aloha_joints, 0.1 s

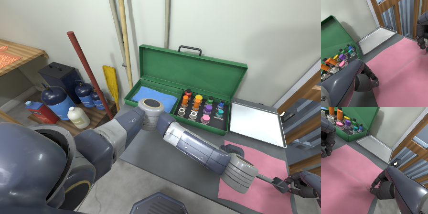R joints 92 14 -45 114 43 -99 -32, 357 -369 32, -2 15 -99, 100 8 -1, 0, tips 15 42 125, 16 58 126, 7 44 74, -10 40 66, -21 39 60. L joints -13 63 -89 92 26 -90 102, 363 -174 30, -2 -15 -99, -100 9 0, 0, tips 15 -41 125, 16 -52 126, 6 -44 74, -10 -40 66, -21 -39 59. Torso joints 611. Base. Head 22 50. Camera 104 27 588, 59 24 -77, 38 -93 0
[-0.224, 1.107, -1.562, 1.609, 0.449, -1.565, 1.779, 0.00, 0.015, -0.041, 0.125, 0.016, -0.052, 0.126, 0.006, -0.044, 0.074, -0.010, -0.040, 0.066, -0.021, -0.039, 0.059, 1.603, 0.238, -0.781, 1.983, 0.751, -1.732, -0.553, 0.00, 0.015, 0.042, 0.125, 0.016, 0.058, 0.126, 0.007, 0.044, 0.074, -0.010, 0.040, 0.066, -0.021, 0.039, 0.060, 0.611, 0.000, 0.000, 0.000, 0.385, 0.872]

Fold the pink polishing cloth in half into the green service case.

[-0.224, 1.107, -1.562, 1.608, 0.449, -1.564, 1.779, 0.00, 0.015, -0.038, 0.125, 0.016, -0.055, 0.127, 0.006, -0.044, 0.073, -0.010, -0.040, 0.065, -0.021, -0.039, 0.059, 1.603, 0.237, -0.781, 1.983, 0.751, -1.731, -0.554, 0.08, 0.015, 0.027, 0.125, 0.015, 0.067, 0.126, 0.007, 0.044, 0.074, -0.009, 0.040, 0.066, -0.021, 0.039, 0.060, 0.611, 0.000, 0.000, 0.000, 0.385, 0.872]
